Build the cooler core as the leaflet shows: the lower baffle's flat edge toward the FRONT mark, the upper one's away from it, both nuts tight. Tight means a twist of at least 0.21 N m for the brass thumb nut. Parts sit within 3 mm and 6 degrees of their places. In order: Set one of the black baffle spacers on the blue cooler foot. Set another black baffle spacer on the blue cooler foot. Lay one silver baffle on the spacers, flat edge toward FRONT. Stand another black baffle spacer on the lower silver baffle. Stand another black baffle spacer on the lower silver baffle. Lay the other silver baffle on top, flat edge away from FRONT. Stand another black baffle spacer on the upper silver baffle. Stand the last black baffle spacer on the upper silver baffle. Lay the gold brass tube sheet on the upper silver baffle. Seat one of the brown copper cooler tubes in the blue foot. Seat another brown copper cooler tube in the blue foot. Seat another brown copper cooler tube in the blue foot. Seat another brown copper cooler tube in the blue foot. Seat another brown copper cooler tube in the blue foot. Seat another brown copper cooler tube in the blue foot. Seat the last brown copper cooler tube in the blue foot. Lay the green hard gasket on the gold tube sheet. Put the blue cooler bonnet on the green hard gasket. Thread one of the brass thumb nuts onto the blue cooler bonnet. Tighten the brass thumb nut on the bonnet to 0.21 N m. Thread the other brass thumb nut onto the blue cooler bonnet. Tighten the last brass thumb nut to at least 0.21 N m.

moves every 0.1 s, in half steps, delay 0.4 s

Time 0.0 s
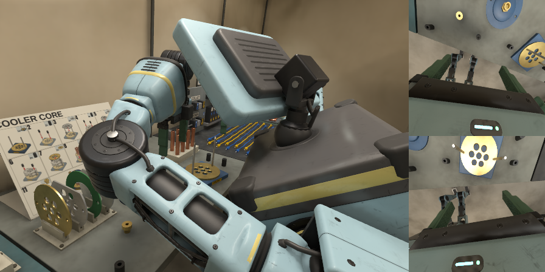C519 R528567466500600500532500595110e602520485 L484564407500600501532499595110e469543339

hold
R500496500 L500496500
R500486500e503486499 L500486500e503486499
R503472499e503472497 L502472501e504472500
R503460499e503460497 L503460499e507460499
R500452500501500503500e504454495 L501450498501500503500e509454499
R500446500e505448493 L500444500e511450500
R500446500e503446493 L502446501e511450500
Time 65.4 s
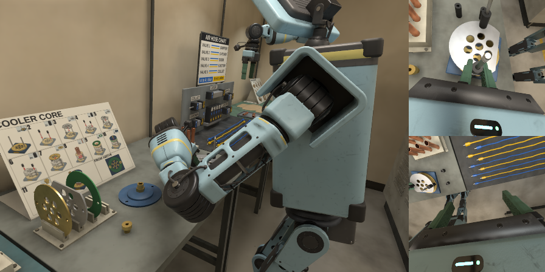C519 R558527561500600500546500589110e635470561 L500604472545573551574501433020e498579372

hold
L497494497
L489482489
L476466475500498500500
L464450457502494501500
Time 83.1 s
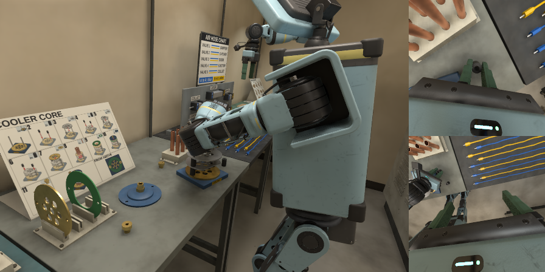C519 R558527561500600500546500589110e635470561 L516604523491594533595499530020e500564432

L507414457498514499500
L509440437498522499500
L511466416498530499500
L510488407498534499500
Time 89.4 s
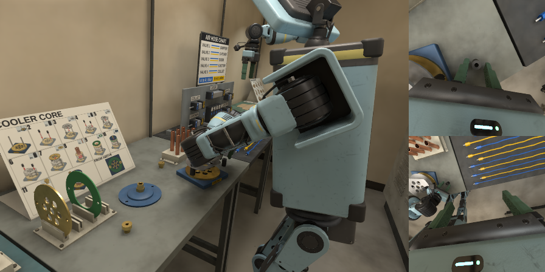C519 R558527561500600500546500589110e635470561 L534616512490594532595499530034e503571426

L500500500500500500477
hold
hold
hold
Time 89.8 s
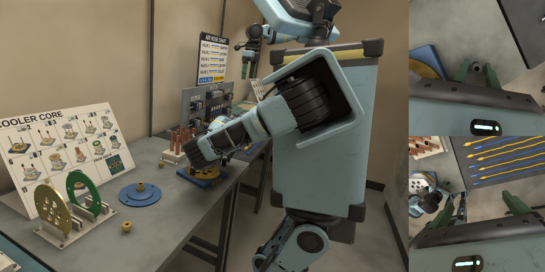C519 R558527561500600500546500589110e635470561 L534619512490594533595499530034e504573426

L500498500
L500486500
L500468500
L500440500
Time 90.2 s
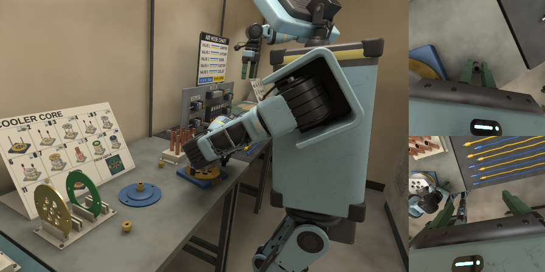C519 R558527561500600500546500589110e635470561 L534619512490594533595499530020e504573426

L500416500
L497402497500502500500e480456518
L494400493500504500500e476452516
L488400487500506500500
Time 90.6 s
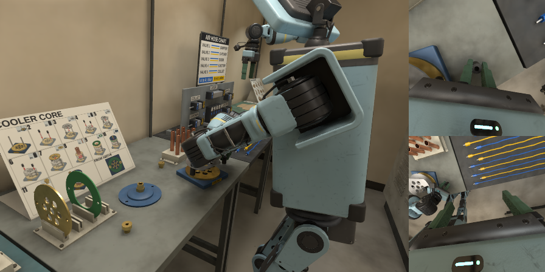C519 R558527561500600500546500589110e635470561 L534614512490594533595499530020e503572426

L482404480498510499500
L470412468498516499500
L460422455500524500500
L448444442500530500500
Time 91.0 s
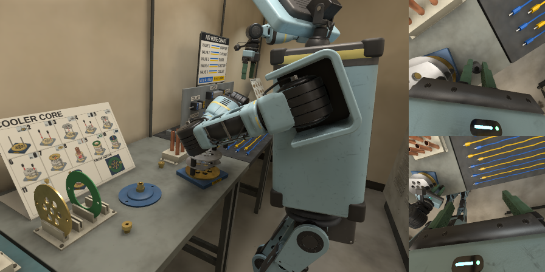C519 R558527561500600500546500589110e635470561 L533593511491594534596499528020e499563430

L441464434500532500500
L438482431500534500500
L439494432498536499500
L440500430498536499500
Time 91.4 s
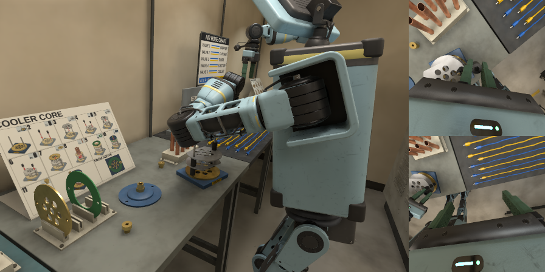C519 R558527561500600500546500589110e635470561 L526574503496594535599499514020e492555426

L440502430500536500500
L439504432500534500500
L444506436500532500500
L464516457500520500500
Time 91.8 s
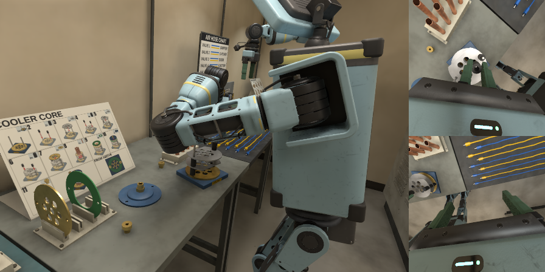C519 R558527561500600500546500589110e635470561 L513571488505594534599499487020e483553408

L482524480499510502500
L493518495
hold
hold
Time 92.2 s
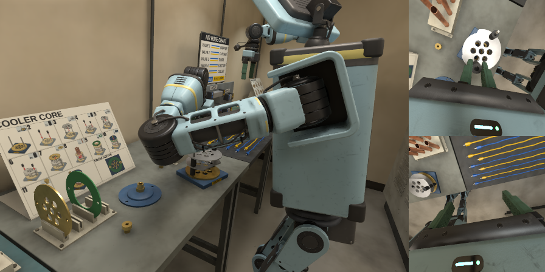C519 R558527561500600500546500589110e635470561 L501572474513594533593500464020e480552388

hold
Le505510504
L502500501e512532513
Le521546522
Le526552526
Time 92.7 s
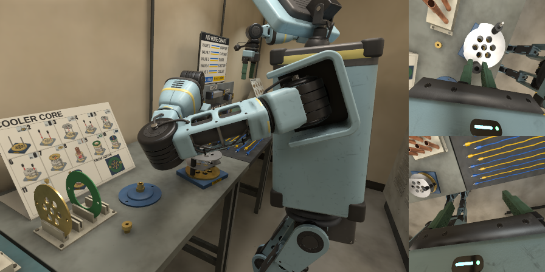C519 R558527561500600500546500589110e635470561 L499575472513594532592501462020e480553385

L499498502500500500500e528548527
Le526542526
hold
L500500500
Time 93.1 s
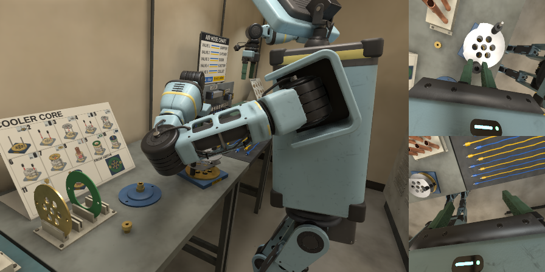C519 R558527561500600500546500589110e635470561 L500575472513594532592500462020e483559387

hold
hold
L500504496
L499508493e496496483
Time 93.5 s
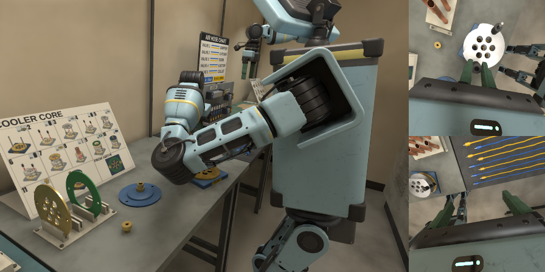C519 R558527561500600500546500589110e635470561 L499575472513594532592500462020e487567392

L498510495e493490480
L499510497e492490484
L500514500e495492485
L500514500e497494486
L500506500e498496490
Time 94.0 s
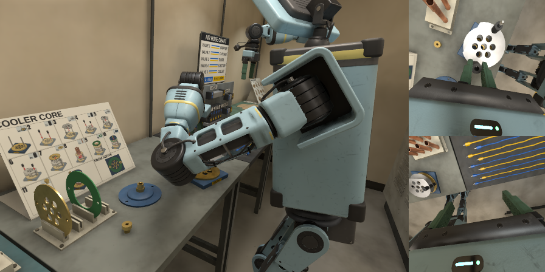C519 R558527561500600500546500589110e635470561 L499576472513594532592500462019e487567390

L500504500
hold
hold
L500514500
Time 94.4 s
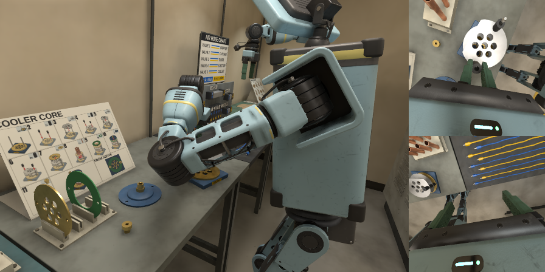C519 R558527561500600500546500589110e635470561 L499579471513594532592500462019e486565387

L500534500
L500554500
L500560500
L500546500
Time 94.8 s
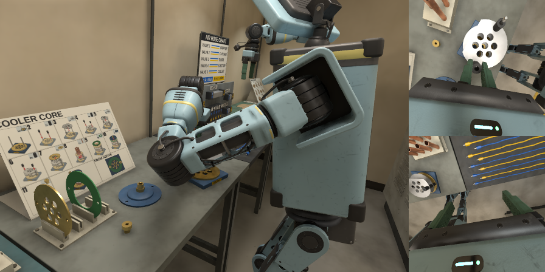C519 R558527561500600500546500589110e635470561 L499579471513594532592500462019e486565387

L500524500
L500508500
hold
hold
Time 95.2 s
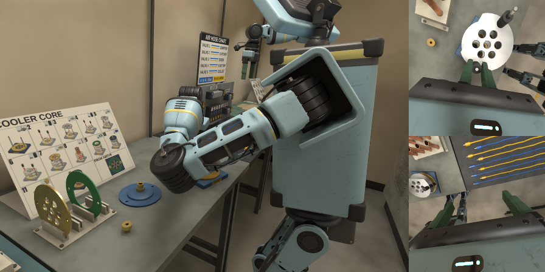C519 R558527561500600500546500589110e635470561 L499589472513594532592500462019e489569384

L500500500500500500515
hold
hold
hold
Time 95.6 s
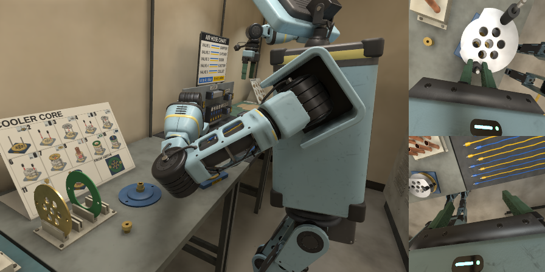C519 R558527561500600500546500589110e635470561 L499592472513594532592500462019e490570383

L500498500
L500484500
L500466500
L496438494502498501500
L486416486506492500500e471454492
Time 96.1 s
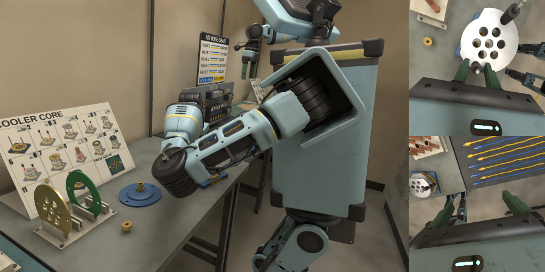C519 R558527561500600500546500589110e635470561 L499592471513594532592500462034e490570383

L468412467512484503500e470442457
L451422452517478505500e483454430
L438438440519474506500
L436452435521470507500
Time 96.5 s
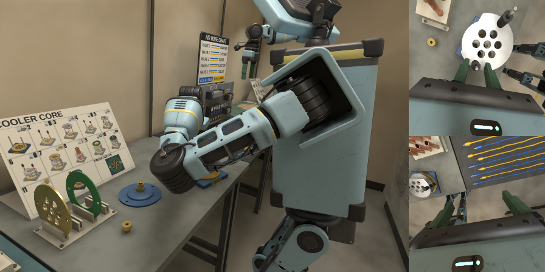C519 R558527561500600500546500589110e635470561 L499585471513594533593501462034e487568384

L436464435520470508500
L434474434520470508500
L434480434523470507500e545500406
L432484433523470507500
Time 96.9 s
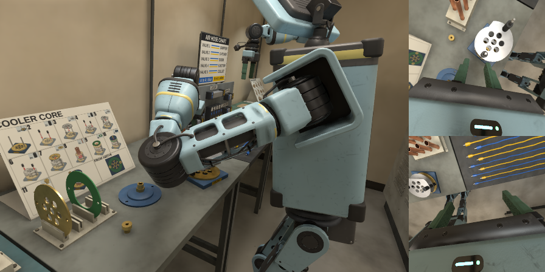C519 R558527561500600500546500589110e635470561 L489568461503589545597508478034e484558371

L433490431522470509500
L433492431520470508500
L435492432521470507500
L435494432523468507500e562462424
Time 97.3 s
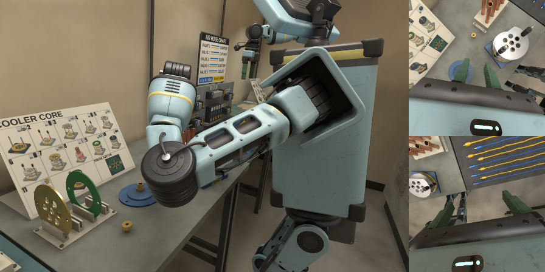C519 R558527561500600500546500589110e635470561 L475561447487581557599515502034e491556350

L438496435520470508500e556466437
L443498440518474508500e549494460
L441502439518474508500e549528477
L439504434520472508500e552552489
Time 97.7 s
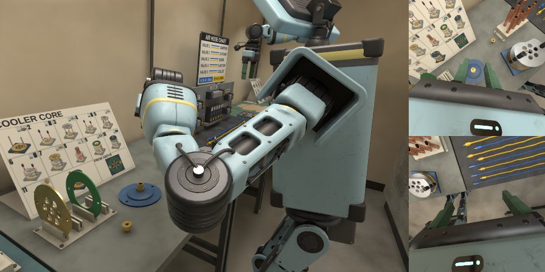C519 R558527561500600500546500589110e635470561 L460559432469570565595518527034e503550330

L435508428520470508500e550562499
L434514425521468507500
L435520426521468507500
L435526426522468509500
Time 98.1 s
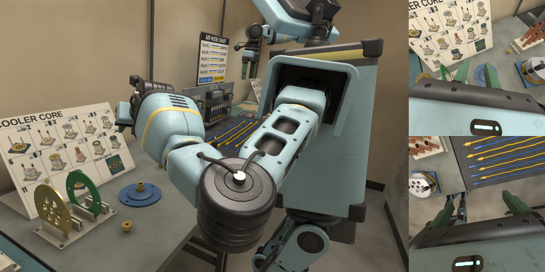C519 R558527561500600500546500589110e635471561 L447558418451557566586518548034e514549320

L435538428522468509500
L436550428520470508500
L440560436519472506500
L443566444517476505500
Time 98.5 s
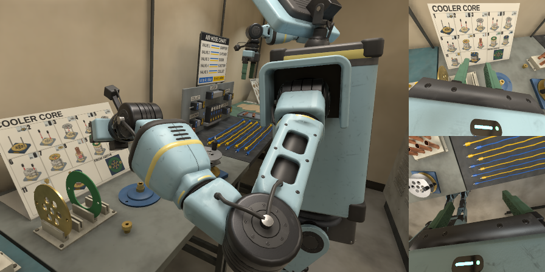C519 R558527561500600500546500589110e635470561 L433561402434544561572512569034e525562321

L454558464513482505500
L469544485
L484526498502496501500
L495510502
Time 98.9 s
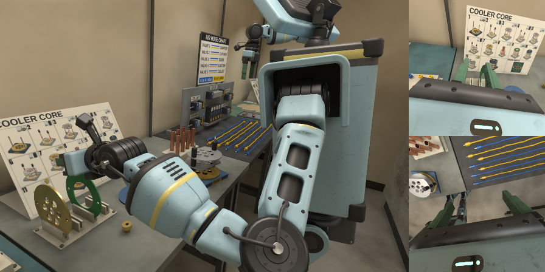C519 R558527561500600500546500589110e635470561 L420571386419531550554504584034e531574326

hold
hold
L497502501
L489520506
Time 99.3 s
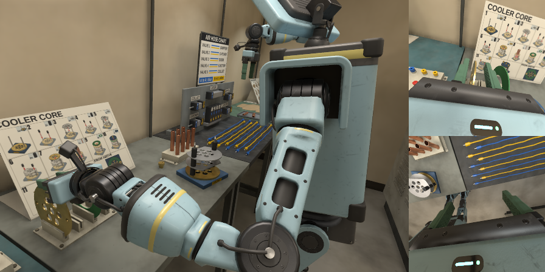C519 R558527561500600500546500589110e635470561 L412581381415526545547500588034e531578331

L480538511499500502500
L477544514
L480540511
L489524506
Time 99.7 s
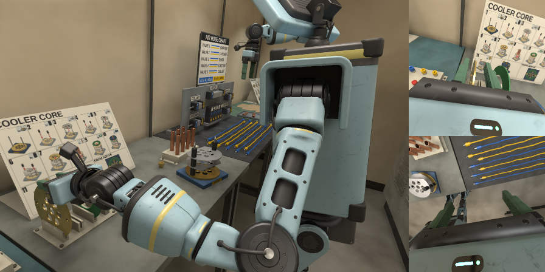C519 R558527561500600500546500589110e635470561 L412581382414526545546499589034e531579331

hold
L500502500
hold
L500500500500500500465
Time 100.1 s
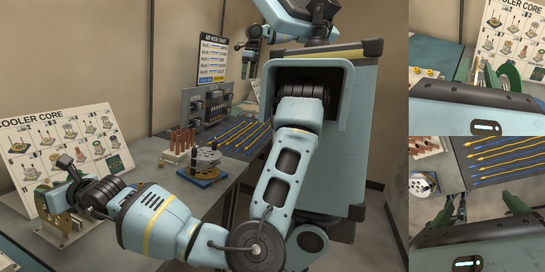C519 R558527561500600500546500589110e635470561 L408590384414525545546500589034e527580334

hold
hold
hold
L500498500
